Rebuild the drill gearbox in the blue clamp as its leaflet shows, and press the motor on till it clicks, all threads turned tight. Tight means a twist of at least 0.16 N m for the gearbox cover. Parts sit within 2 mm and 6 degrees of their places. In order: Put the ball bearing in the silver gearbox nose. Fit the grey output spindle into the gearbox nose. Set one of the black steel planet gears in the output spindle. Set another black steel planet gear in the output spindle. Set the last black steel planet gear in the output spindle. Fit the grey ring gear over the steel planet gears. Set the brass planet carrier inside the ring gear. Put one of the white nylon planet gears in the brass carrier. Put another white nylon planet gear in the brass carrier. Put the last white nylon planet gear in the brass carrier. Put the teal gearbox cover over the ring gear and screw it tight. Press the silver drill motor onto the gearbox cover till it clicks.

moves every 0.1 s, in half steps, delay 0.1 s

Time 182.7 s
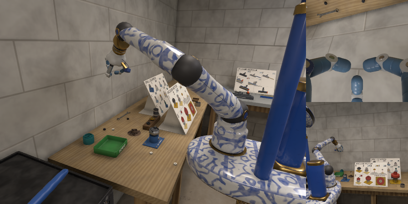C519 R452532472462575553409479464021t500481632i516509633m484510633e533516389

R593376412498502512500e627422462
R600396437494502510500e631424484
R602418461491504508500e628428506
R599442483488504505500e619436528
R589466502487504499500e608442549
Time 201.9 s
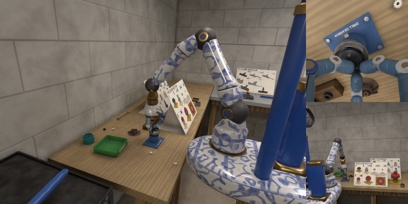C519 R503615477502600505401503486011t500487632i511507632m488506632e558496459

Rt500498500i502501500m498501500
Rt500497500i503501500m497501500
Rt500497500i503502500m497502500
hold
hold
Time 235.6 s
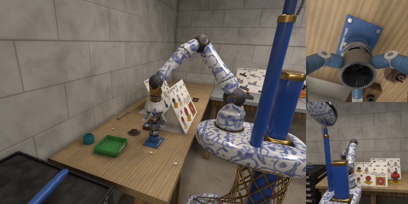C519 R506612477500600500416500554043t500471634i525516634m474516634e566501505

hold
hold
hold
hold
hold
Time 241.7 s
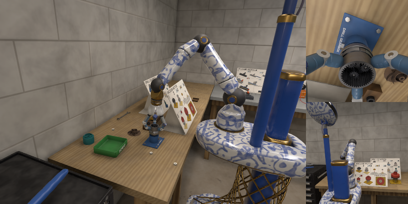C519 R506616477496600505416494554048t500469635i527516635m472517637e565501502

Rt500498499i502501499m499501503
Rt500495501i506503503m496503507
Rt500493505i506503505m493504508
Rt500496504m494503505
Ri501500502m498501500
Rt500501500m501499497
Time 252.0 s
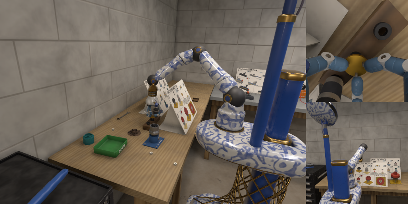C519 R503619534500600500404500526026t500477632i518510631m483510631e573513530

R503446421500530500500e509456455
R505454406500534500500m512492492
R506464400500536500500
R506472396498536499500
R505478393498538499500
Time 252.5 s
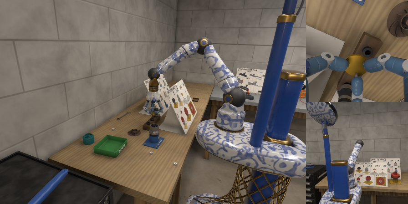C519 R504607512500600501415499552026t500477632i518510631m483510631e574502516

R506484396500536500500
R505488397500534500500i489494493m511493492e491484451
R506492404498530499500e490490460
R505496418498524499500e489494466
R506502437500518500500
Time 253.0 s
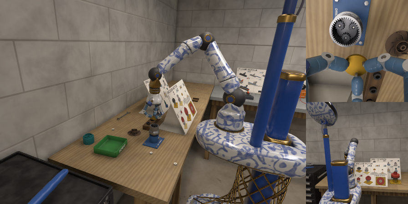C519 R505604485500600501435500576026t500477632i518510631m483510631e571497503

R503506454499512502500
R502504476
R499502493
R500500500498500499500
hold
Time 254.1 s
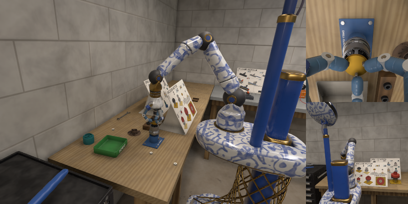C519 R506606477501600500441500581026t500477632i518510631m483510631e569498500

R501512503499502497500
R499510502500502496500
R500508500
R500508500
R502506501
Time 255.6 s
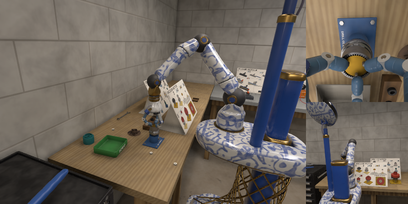C519 R506611478503600500442502581026t500477632i517510632m483510631e565501501

Rt500505497i494497497m506496496
Rt500501500i499500500m501500500
Rt500499500i501500500m499500500
Rt500498500i502501500m498501500
Rt500497500i503501500m497501500
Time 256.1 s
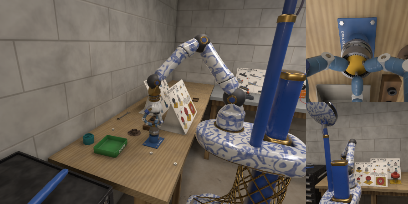C519 R506611478503600500442502581027t500476632i518511632m483510632e565501501

Ri504502500m495503500
Rt500498501m496502501
Ri503502501m497502501
Rm498501501
hold
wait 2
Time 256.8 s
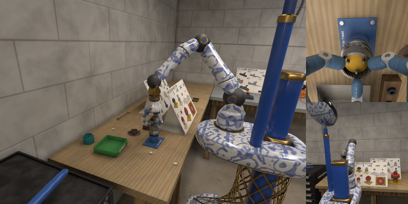C519 R506611478503600500442502581036t500473633i522513632m478513633e565501501

R504488493500496500500
R510478483500490500500t500504500i498499500m502498500
R517482466500482500500t500506500i496497500m504497500
R523492451499476502500
R528502442499470502500t500504500i496497500m505498500
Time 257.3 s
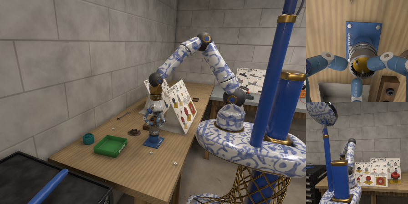C519 R509608471503600500433502574029t500478633i520511633m480511633e568498498

R532506440498466499500t500498500i499500500m501500500e497498489
R530510439498464499500t500502498i494497497m506497497e492502491
R529512441498464499500t500501500i498499500m501499500e491502488
R528512442499464502500t500502499i496498498m504498498e490504485
R529514445499464502500t500506497i492495495m508495495
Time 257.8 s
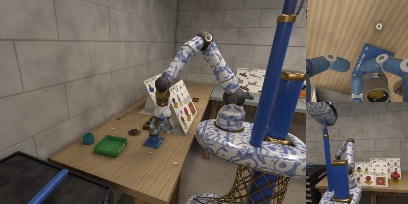C519 R517611455502600501413501549021t500480632i515509632m485509632e566498495

R528514447498464499500t500501501i501501501m499500501
R526516446498464499500m497502502
R526520446497464501500
R527522444499464502500
R529526445499466502500
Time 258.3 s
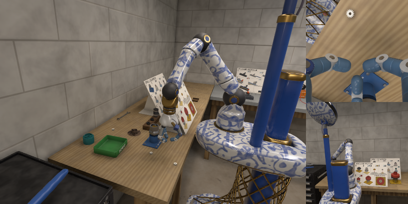C519 R524616441501600501402501518021t500481633i516510632m484509632e561500489

R528530447499466502500
R525532452499468502500
R522534457498472499500
R514534471498480499500
R509532484499486502500
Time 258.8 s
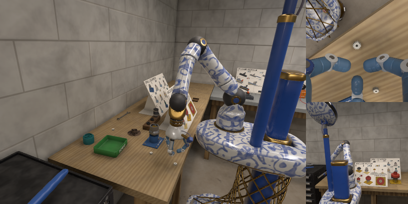C519 R529624429501600501400501492022t500481633i516510633m484510632e554505482

R504518493499492502500
hold
R500500500
hold
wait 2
R503512499
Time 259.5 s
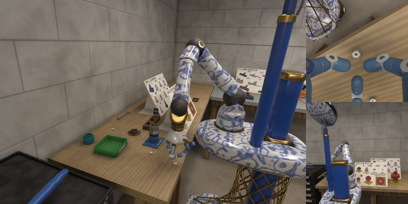C519 R530627428500600500401500488022t500481633i516510633m484510632e553507481

R504526498e483516493
R505536496
R504536498
R503530499
R500522500
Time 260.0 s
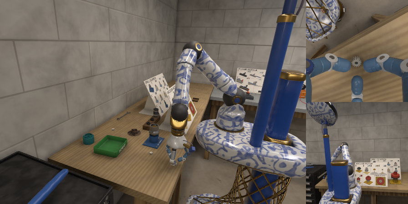C519 R531635427500600500401500488022t500481633i516510633m484510632e549511478

R500512500
hold
hold
Rt500504500i498498500m502499501
Rt500506500i496497500m504498501
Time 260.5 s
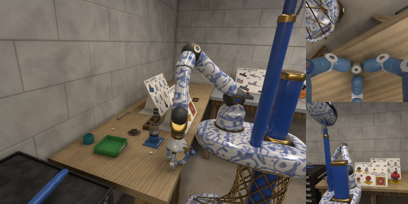C519 R531637427500600500401500488021t500482633i516509633m484510632e548512477

Ri496497500m504497500
Rt500501500i498499500m502498500
Rt500502499i497498498m504498498
Rt500503498i495498497m505497497
hold
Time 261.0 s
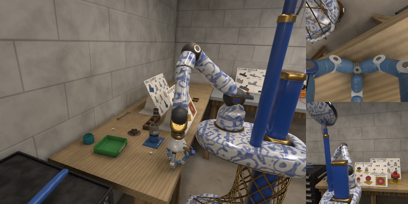C519 R531637427500600500401500488011t500487632i512507632m488507632e548512477

Rt500503498i495498497
Rt500504498i495497497m505497497
Ri494497496m506497496
Rt500505497i493496496
R500498500i493496495m508496495
R499486502t500506496i492495494m508495494
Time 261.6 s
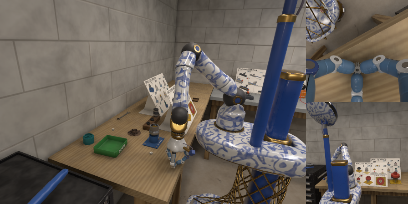C519 R531637427500600500401500488011t500487632i512507632m488507632e548512477

R498470503i492495495m508496495
R495452513t500505497i492496495
R489440528i493496495m507496495
R477434549e537470557
R469434567
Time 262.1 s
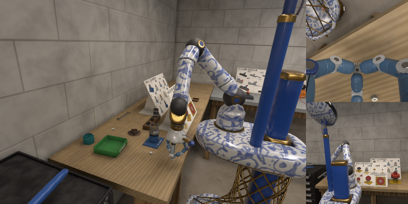C519 R528624433499600500401499488011t500487633i512507632m488507632e555505485

R463440582t500504497
R460448588i494496496m506497496
R457456593501500498500
R458462595e530496556
R457468597e527502554
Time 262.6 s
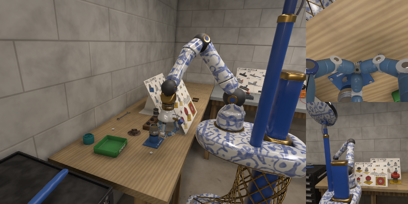C519 R517610458500600500401500488011t500487632i512507632m488507632e566500501

R458472595e521504549
R459478589
R463486578
R473494560
R480500544
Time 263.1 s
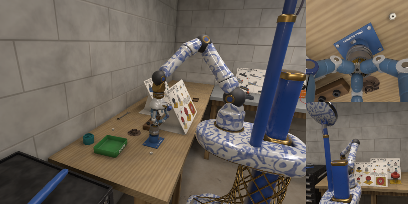C519 R508606477500600500401500488011t500487632i512507632m488507632e570502511

R489502524
hold
hold
hold
R500502500
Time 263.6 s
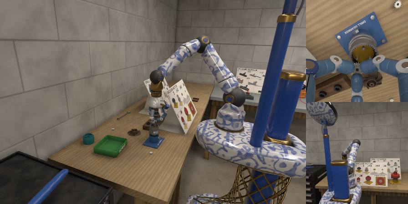C519 R507606481500600500401500488011t500487632i512507632m488507632e570502512

R501506498
R503510499
R503512499
R503512499
R500512500
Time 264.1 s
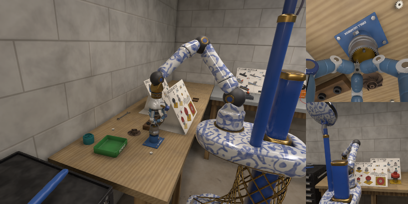C519 R507609480500600500401500488011t500487632i512507632m488507632e569503512

R500510500
R500508500
R500506500i493497495
R500504500
R500504500
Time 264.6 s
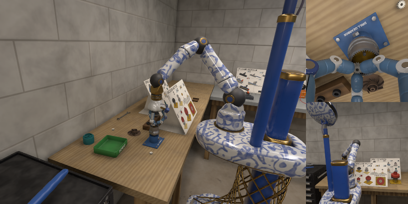C519 R507611480500600500401500488011t500487632i512507632m488507632e568504513

R502504501
hold
hold
R500500500
hold
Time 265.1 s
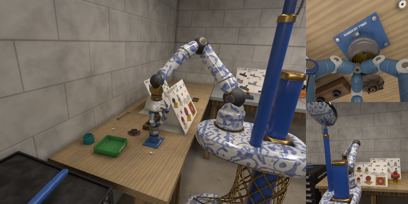C519 R507611480500600500401500488011t500487632i512507632m488507632e567504513

hold
Rt500502499i496498498m504498498
Rt500501500i500499500m501500500
Rt500499500i501500500m499501500
Rt500498500i502501500m498501500
Rt500497500i502502500m497501500
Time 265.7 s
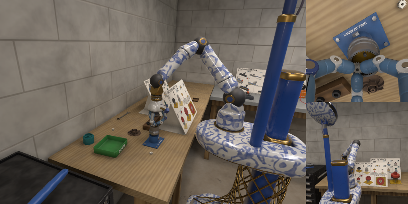C519 R507611480500600500401500488012t500487632i512507633m488507633e567504513

Rt500496500i503502500
Ri502501500m498501500
hold
hold
hold
R502486504
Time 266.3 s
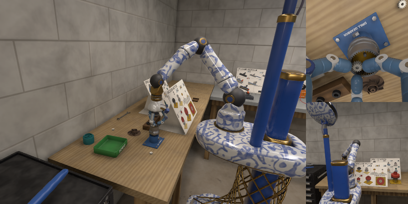C519 R507611480500600500401500488019t500483632i515509633m485509633e567504513

R507474508500498500500t500498500i501501500m499501500
R516470521500496500500
R523474532500494500500i501501500e538486514
R522484533500494500500
R519492527
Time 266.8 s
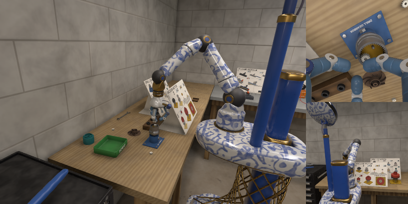C519 R512605486499600500401499484022t500481632i516510633m484510633e575500514

R510498515
hold
hold
R500500500
hold
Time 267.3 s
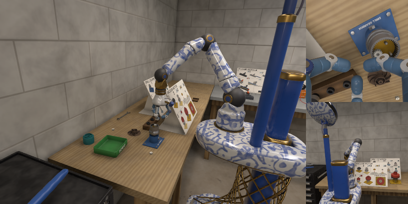C519 R513605488500600501401500484022t500481632i516510633m484510633e577500515

B500504500
B500511500
B500520500
B500527500
B500534500
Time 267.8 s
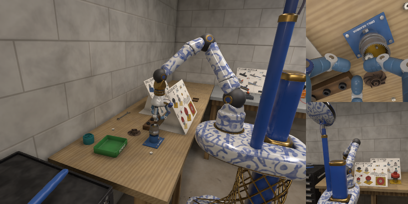C519 R510605481500600500401500484022t500481632i516510633m484510633e574500508

B500540500
B500545500
B500549500
B500551500
B500553499
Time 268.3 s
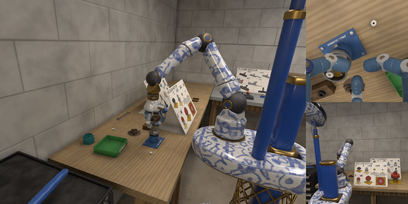C519 R500605459500600500401500484022t500481632i516510633m484510633e564500486

B500553499
B500551500
B499548500
B499544500
B500538500
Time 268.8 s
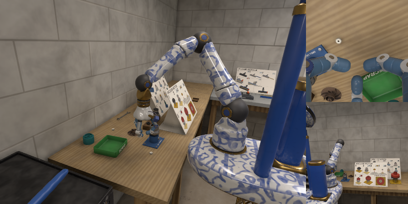C519 R490605436500600501401500484022t500481632i516510633m484510633e554500463

B500532500
B500525500
R502498501 B500517500
hold
hold
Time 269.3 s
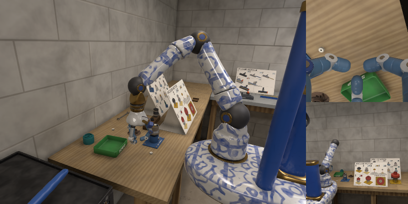C519 R485605425500600501401500484022t500481632i516510633m484510633e549500452

hold
hold
R509502512500498500500
R522506531500496500500
R533518546500494500500
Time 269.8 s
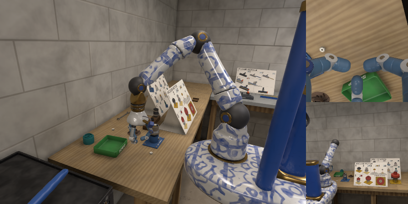C519 R487605429500600501401500483022t500481632i516510633m484510633e552499453

R540532555500492500500
R545546562500490500500
R547556563498490499500e521516540
R542560556498490499500e510522540
R533560544500490500500e499522534
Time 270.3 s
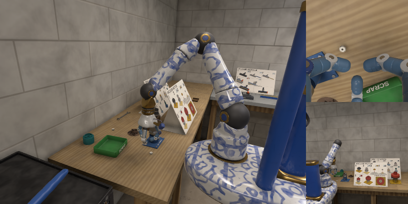C519 R499618444500600499403500475022t500481632i516510633m484510633e558502462

R521552528e490520522
R511540513501496498500
R504522505
hold
hold
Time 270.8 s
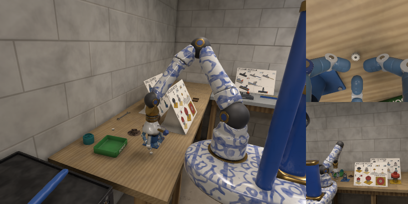C519 R502627448501600500404500471022t500481632i516510633m484510633e555505465

hold
R500500500
hold
R500502500
R501512503
R501526503501500503500
R500536504
R499536502
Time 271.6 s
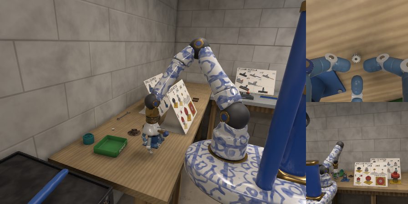C519 R502631448500600500404500471022t500481632i516510633m484510633e552507466

R499530502
R500522500
hold
hold
hold
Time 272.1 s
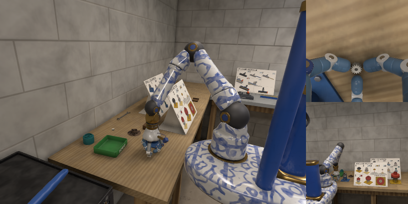C519 R501637448499600500404500471022t500481632i516510633m484510633e549510467

R500500500t500503500i498498500m503498500
Rt500505500i496497500m504497500
Rt500505500i496497500m504497500
Rt500504500i496498500m504498500
Rt500501499i497499498m503498498
Rt500501500i498499500m502499500
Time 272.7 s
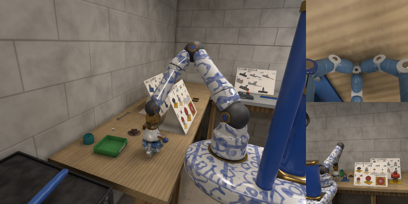C519 R501637448499600500404499471011t500486632i512507633m488507633e549510467

Rt500501499i497498498m503498498
Rt500504498i495497497m505497497
Rt500505497i494496496m506497496
Ri493496495m507496495
Rt500506497i492495495m508496495
